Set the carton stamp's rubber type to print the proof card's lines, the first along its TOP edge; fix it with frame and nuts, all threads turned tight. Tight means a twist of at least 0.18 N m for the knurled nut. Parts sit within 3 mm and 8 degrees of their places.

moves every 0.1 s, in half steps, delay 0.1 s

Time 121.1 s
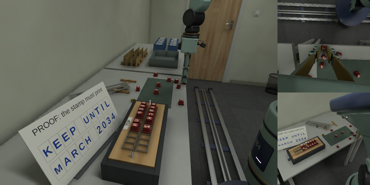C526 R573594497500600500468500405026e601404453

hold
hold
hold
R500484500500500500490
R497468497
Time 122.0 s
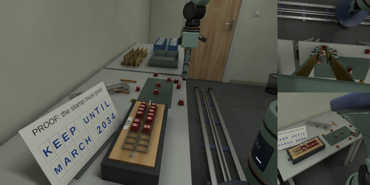C526 R570584492500600501474501403018e603397443

R438482384496462500500
R437480381495462502500
R439482382493462502500
R439482382493460502500
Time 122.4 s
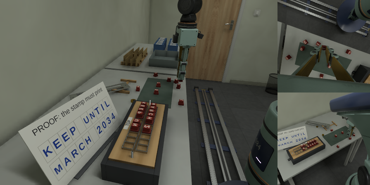C526 R557579468501600503501503400018e598391425

R440482384492462503500
R442480385492462503500
R441482387493462502500
R441482387493464502500
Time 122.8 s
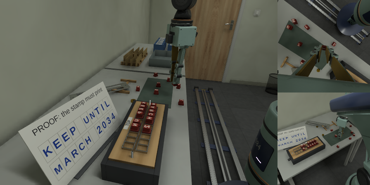C526 R544574443501600503530503405018e595388409

R441482387491464501500
R441484387490462503500
R439484386493462502500
R438482384493462502500
